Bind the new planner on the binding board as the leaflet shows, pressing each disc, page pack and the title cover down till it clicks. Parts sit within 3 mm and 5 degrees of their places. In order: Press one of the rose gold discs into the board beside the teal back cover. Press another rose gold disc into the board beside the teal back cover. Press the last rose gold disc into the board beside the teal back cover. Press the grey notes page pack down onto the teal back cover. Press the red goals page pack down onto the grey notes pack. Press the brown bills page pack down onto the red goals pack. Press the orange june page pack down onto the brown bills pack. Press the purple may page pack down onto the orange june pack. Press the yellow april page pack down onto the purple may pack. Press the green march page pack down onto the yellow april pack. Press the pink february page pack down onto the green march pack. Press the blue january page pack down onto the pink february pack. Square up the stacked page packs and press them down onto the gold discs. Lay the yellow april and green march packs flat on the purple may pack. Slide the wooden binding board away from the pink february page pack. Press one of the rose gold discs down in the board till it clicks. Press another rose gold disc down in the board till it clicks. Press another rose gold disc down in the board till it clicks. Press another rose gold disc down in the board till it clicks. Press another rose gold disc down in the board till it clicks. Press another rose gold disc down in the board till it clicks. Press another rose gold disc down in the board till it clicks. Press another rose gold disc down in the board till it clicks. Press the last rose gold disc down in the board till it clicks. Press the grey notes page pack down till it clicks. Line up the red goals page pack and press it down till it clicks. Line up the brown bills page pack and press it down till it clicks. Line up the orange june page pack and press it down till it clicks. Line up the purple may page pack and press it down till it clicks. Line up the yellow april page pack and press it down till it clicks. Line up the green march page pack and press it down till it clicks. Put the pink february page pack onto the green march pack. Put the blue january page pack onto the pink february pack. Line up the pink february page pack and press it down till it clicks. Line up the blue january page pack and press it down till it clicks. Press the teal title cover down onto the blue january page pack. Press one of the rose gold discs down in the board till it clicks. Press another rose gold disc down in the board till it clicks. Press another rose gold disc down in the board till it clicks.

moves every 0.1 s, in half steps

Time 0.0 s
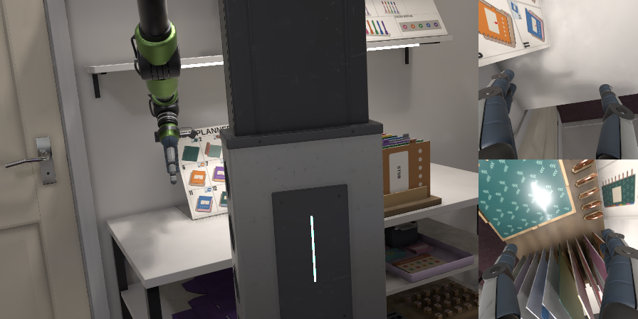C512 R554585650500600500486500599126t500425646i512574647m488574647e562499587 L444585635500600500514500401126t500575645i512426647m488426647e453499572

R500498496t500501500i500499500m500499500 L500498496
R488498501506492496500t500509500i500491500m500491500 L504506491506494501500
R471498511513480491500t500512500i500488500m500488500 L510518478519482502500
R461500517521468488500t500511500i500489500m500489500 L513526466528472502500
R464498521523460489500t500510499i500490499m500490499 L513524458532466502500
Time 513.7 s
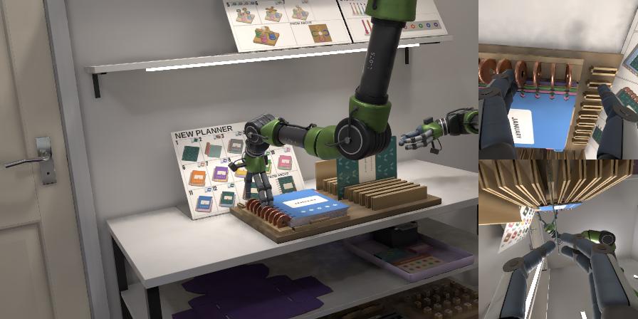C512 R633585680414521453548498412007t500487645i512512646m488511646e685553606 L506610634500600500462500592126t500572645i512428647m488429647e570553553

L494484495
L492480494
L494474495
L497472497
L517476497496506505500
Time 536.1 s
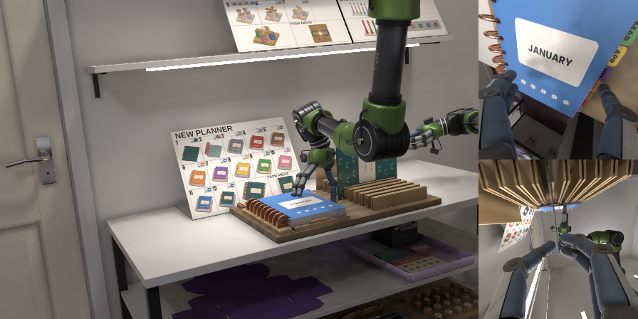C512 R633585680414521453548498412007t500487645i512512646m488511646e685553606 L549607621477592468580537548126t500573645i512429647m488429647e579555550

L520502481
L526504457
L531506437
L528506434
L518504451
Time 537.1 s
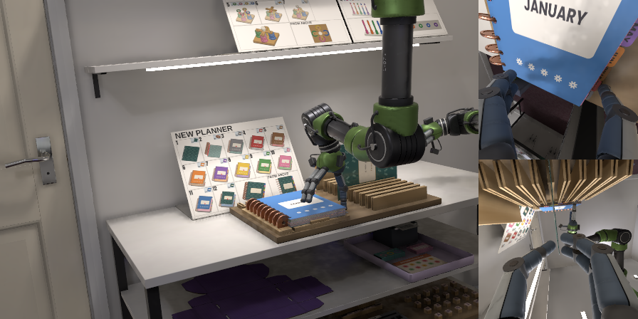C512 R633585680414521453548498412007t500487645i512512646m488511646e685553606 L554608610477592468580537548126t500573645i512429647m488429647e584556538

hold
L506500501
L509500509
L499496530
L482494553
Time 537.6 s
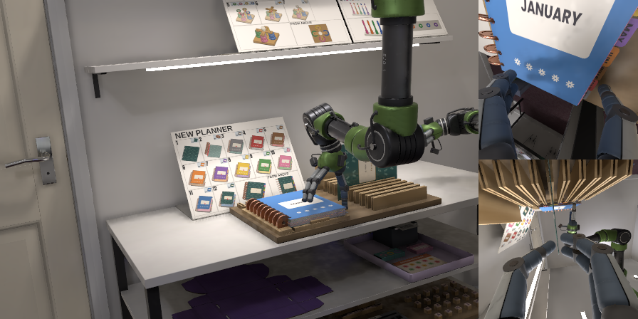C512 R633585679414521453548499412007t500487645i512512646m488511646e685553606 L555608611476592468580537548126t500573645i512429647m488429647e584556540

L469490572
L464492578
L464490578
L465490572
L476492548
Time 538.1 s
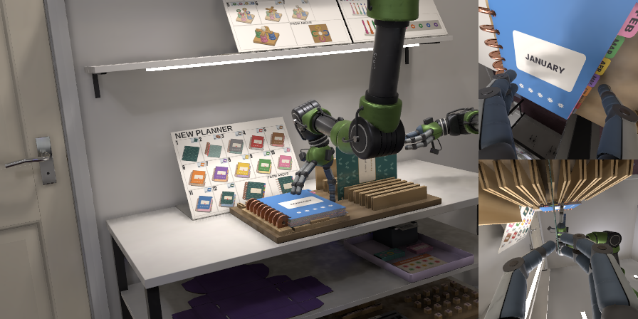C512 R633585680414521453548498412007t500487645i512512646m488511646e685553606 L548607628477592468580537548126t500573645i512429647m488429647e577553556

hold
L497498505
hold
hold
L501480498
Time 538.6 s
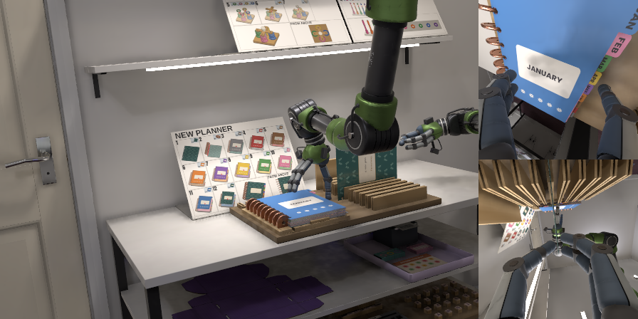C512 R633585679414521453548499412007t500487645i512512646m488511646e685553606 L546606631477592468580537548126t500573645i512429647m488429647e576552559

L498464499502498501500
L489454499504490502500
L477460498506478501500
L465474499511468501500
L456490500513460500500
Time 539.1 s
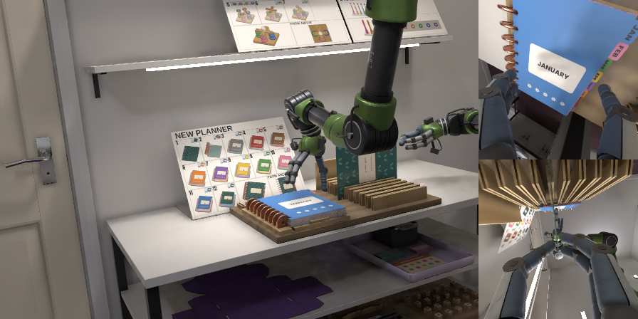C512 R633585680414521453548499412007t500487645i512512646m488511646e685553606 L544599631479593469574536557126t500573645i512429647m488429647e575552559

L452500500515456500500
L450504499514454502500
L452504500514456502500
L452504500514456502500
L452504500515456500500
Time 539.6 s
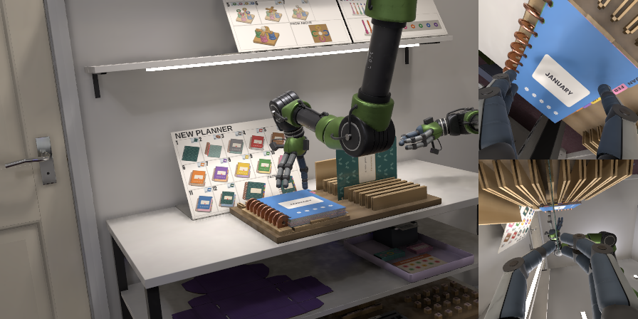C512 R633585680414521453548498412007t500487645i512512646m488511646e685553606 L533600632488596474551529581126t500573645i512429647m488429647e573552557

L452504500515456500500
L453504501514456502500
L453504501514456502500
L452504500514456502500
L452504500514456502500
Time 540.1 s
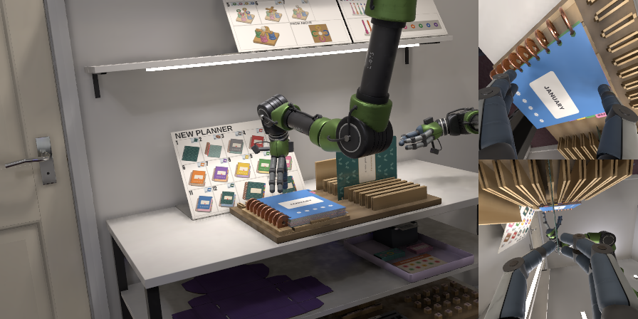C512 R633585680414521453548498412007t500487645i512512646m488511646e685553606 L523601633496598481521519596126t500573645i512429647m488429647e571553556

L453504498514456502500
L454506499514456502500
L454506499515456500500
L453504501515456500500
L452504500514456502500
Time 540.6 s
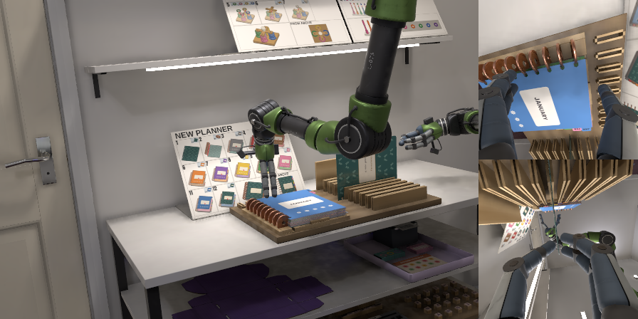C512 R633585680414521453548498412007t500487645i512512646m488511646e685553606 L513602633500600491488509599126t500573645i512429647m488429647e570553554

L453504501514456502500
L455506497513462501500
L459508494511470501500
L467508491506482501500
L476508491
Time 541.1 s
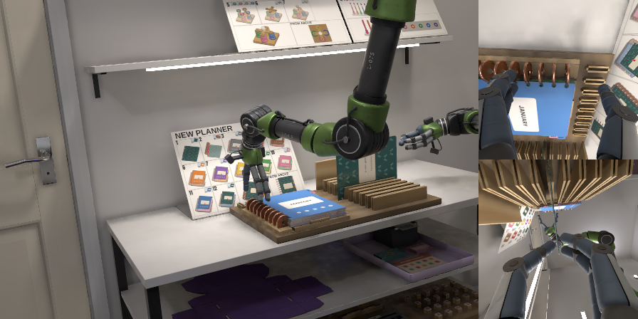C512 R633585680414521453548498412007t500487645i512512646m488511646e685553606 L504604633501600500463501593126t500573645i512429647m488429647e568553553

L487504494
hold
L499500497
hold
hold
L499508497
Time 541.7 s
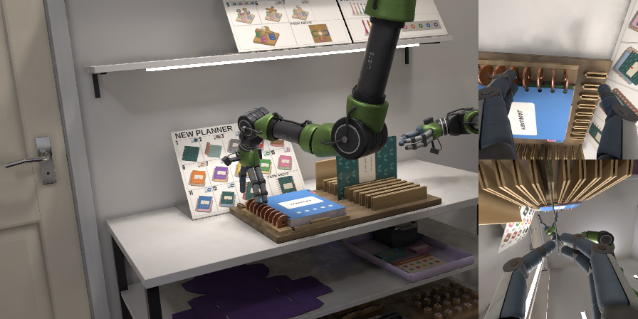C512 R633585680414521453548498412007t500487645i512512646m488511646e685553606 L502605633500600500462500593126t500573645i512429647m488429647e568552554

L498516495501498503500
L498526495
L497528497
L501524498
L503516499
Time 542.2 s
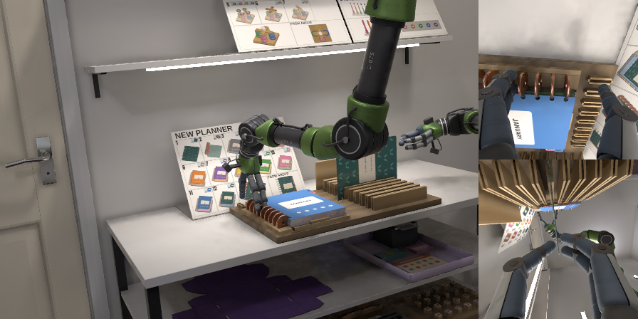C512 R633585679414521453548498412007t500487645i512512646m488511646e685553606 L501610632499600500461500592126t500573645i512429647m488429647e568553553

L506506501
L508502502
L508500502
L508500502
L508498502
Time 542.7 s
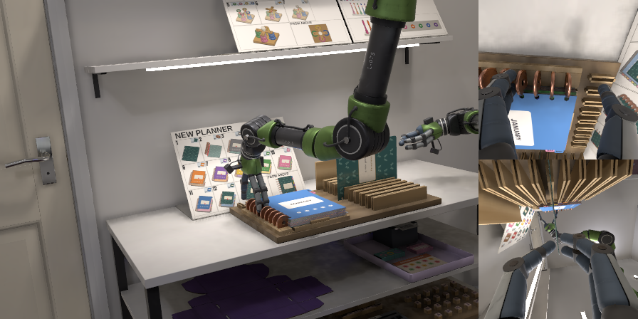C512 R633585679414521453548498412007t500487645i512512646m488511646e685553606 L503611633499600500461499592126t500573645i512429647m488428647e569553553

L510498502
L510498502
L510500502500500500500
hold
L506500501
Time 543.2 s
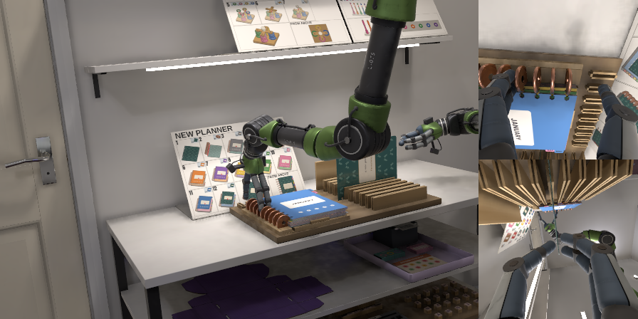C512 R633585679414521453548498412007t500487645i512512646m488511646e685553606 L504611633499600500462500592126t500573645i512429647m488428647e569553553

hold
hold
hold
L495498496
L490498493
L484500491
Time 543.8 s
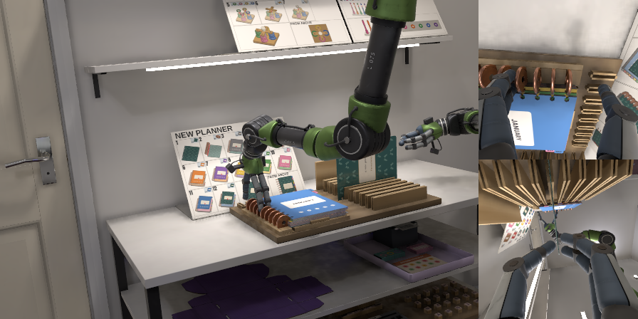C512 R633585680414521453548498412007t500487645i512512646m488511646e685553606 L504611633500600500462500592126t500573645i512429647m488428647e569553553

L484504492
L487510494
L495514496
L501514498
L504510500
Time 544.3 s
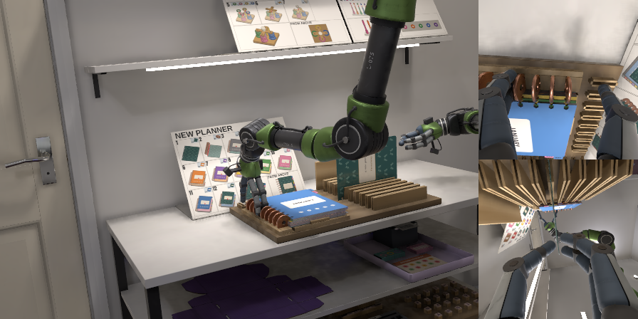C512 R633585680414521453548498412007t500487645i512512646m488511646e685553606 L502613632499600500462500592126t500573645i512429647m488428647e568553553

L506506501
L508502502
L508500502
L508500502
Lm500501500
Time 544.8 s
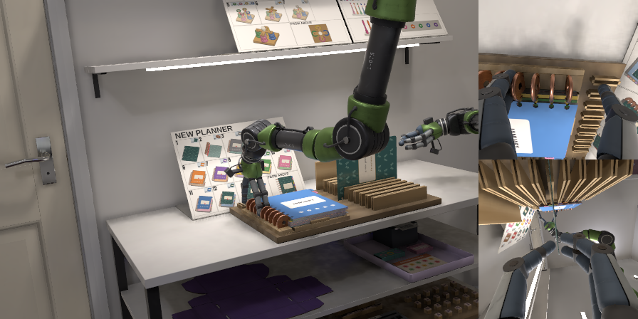C512 R632585679414521453548498412007t500487645i512512646m488511646e685553606 L503614633499600500462500592126t500573645i512429647m488428647e569553553

L506500501
hold
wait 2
L499498497
L494494495
L492484494
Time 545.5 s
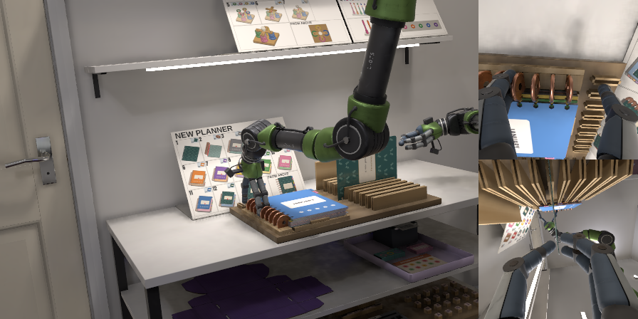C512 R633585679414521453548498412007t500487645i512512646m488511646e685553606 L503614633499600500462500593126t500573645i512429647m488428646e569553553

L494474495m500501501
L495466496
L497462497
L499464497m500500499
L499468497m500500499
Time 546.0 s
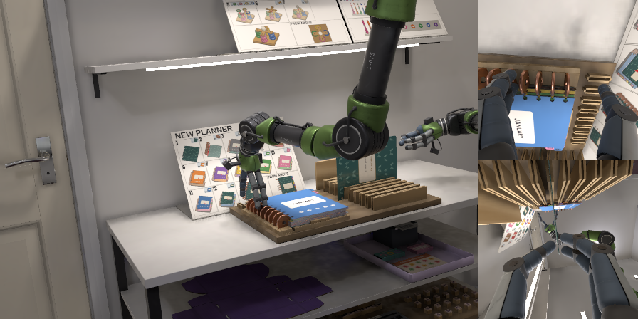C512 R633585680414521453548498412007t500487645i512512646m488511646e685553606 L502607632499600500462500592126t500573645i512429647m488429647e568553553

L501480498
Lm500499500
L501496498
hold
hold
L520496496496506505500
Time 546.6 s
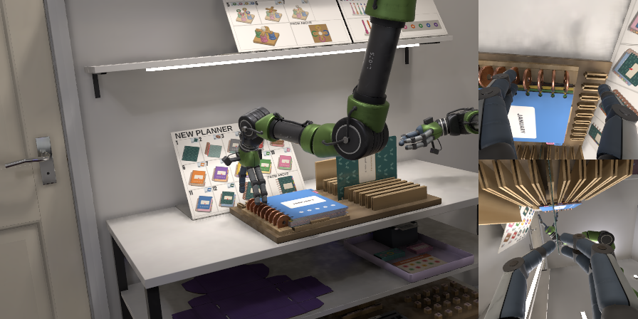C512 R633585680414521453548498412007t500487645i512512646m488511646e685553606 L502605632499600500462500592126t500573645i512429647m488428646e568553553

L542494495488510512500
L568492492481518518500
L584490490476520524500
L594488488475524526500
L595488489474524528500
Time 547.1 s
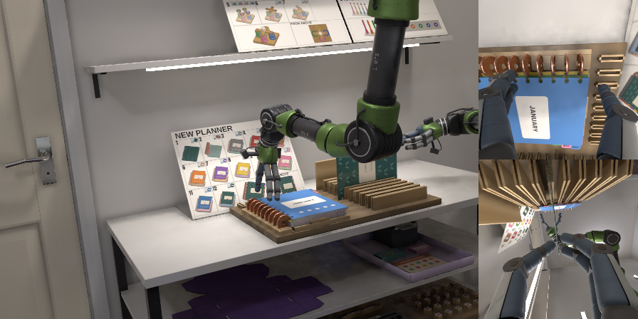C512 R633585680414521453548498412007t500487645i512512646m488511646e685553606 L514603630485598488472508596126t500573645i512429647m488428647e576554549

L595488489474524528500
L596490487474524528500
L596490487475524526500
L596490487473524525500
L596490487473524525500
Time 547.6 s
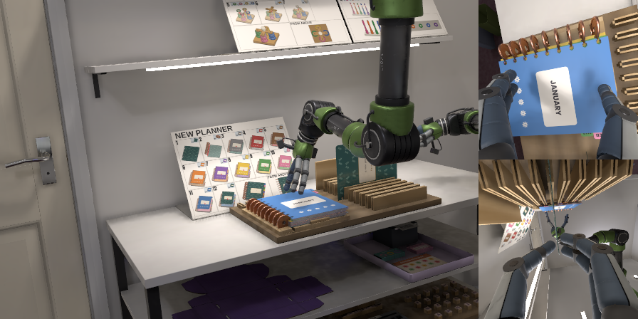C512 R633585680414521453548498412007t500487645i512512646m488511646e685553606 L534601628463589475487522597126t500573645i512429647m488428647e583556542

L596490487472524527500
L594492486474524528500
L594494488475522526500
L587506492479518521500
L576518498484514515500
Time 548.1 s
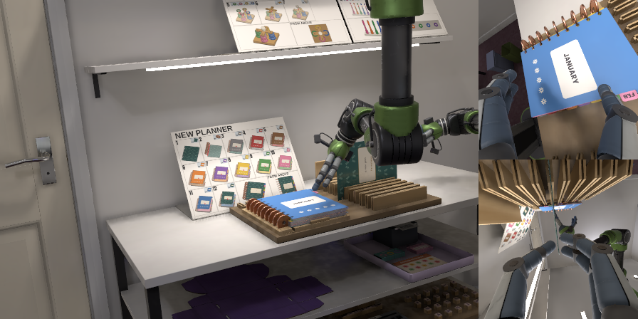C512 R633585680414521453548498412007t500487645i512512646m488511646e685553606 L554599625441574467497538592126t500573645i512429647m488428647e585556541

L550532501490508508500
L526536501
L507536499
L499530497
L494520495
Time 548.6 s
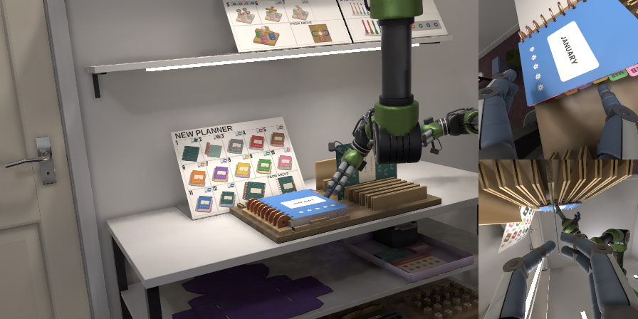C512 R633585680414521453548498412007t500487645i512512646m488511646e685553606 L561606626437570466499543590126t500573645i512429647m488428647e586556543

L490508493
hold
hold
hold
L499500497
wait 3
L497498497
